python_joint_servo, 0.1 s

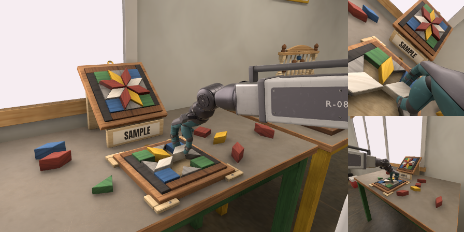R joints -19 78 47 -7 -41 10, 643 204 889, 1 -1 -100, 98 21 1, 33, tips 15 19 122, 23 67 123, 6 67 123, -8 28 64, -17 31 57. Torso joints 703. Base. Camera -59 554 1281, 86 -39 -34, -40 -92 5
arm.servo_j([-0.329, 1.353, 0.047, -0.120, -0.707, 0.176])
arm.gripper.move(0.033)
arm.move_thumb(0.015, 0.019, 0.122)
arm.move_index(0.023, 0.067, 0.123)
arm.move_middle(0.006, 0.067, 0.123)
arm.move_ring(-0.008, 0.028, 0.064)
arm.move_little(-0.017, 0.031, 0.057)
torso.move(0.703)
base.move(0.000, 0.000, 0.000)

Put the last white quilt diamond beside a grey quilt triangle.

arm.servo_j([-0.328, 1.351, 0.047, -0.118, -0.706, 0.174])
arm.gripper.move(0.034)
arm.move_index(0.023, 0.068, 0.123)
arm.move_middle(0.006, 0.068, 0.123)
arm.move_ring(-0.007, 0.028, 0.065)
arm.move_little(-0.017, 0.032, 0.057)
